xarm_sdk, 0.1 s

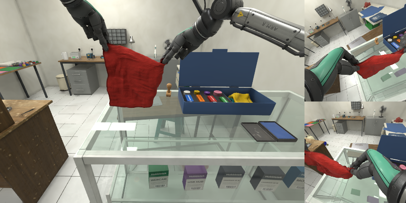R 634 -48 270, 1 63 -78, 100 -1 0, 0, tips 15 34 125, 24 47 125, 6 47 124, -10 43 56, -22 42 51. L 627 155 315, 0 -27 -96, -100 0 0, 0, tips 16 -40 125, 24 -50 126, 6 -49 126, -10 -43 56, -22 -41 51. Base. Head 0 23. Camera 129 0 366, 89 0 -46, 0 -100 0
right.set_servo_cartesian([633.7, -47.6, 269.9, 179.9, -39.2, 89.3])
right.set_gripper_position(0)
right.move_thumb(14.9, 34.4, 124.8)
right.move_index(23.6, 47.1, 124.6)
right.move_middle(6.1, 46.8, 124.3)
right.move_ring(-10.3, 43.4, 56.0)
right.move_little(-22.0, 41.7, 51.2)
left.set_servo_cartesian([627.2, 155.2, 314.8, -179.9, -15.8, -90.3])
left.set_gripper_position(0)
left.move_thumb(15.5, -39.8, 125.3)
left.move_index(24.0, -49.8, 125.6)
left.move_middle(6.0, -48.8, 125.5)
left.move_ring(-10.5, -43.3, 55.7)
left.move_little(-21.9, -41.4, 50.9)
base.move(0.0, 0.0, 0.0)
head.move(-0.1, 23.0)

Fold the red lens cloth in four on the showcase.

right.set_servo_cartesian([627.1, -44.7, 257.2, 180.0, -43.2, 89.2])
right.move_thumb(15.8, 47.6, 120.8)
right.move_index(21.9, 41.9, 122.9)
right.move_middle(5.7, 43.3, 122.4)
right.move_ring(-10.4, 43.5, 55.9)
right.move_little(-21.6, 41.6, 51.2)
left.set_servo_cartesian([620.5, 151.0, 325.2, -180.0, -12.8, -90.8])
left.move_thumb(16.1, -56.3, 119.8)
left.move_index(21.5, -40.8, 122.5)
left.move_middle(5.7, -42.4, 122.1)
left.move_ring(-10.7, -43.6, 55.4)
left.move_little(-21.4, -41.4, 50.9)
base.move(0.1, -0.1, 0.0)
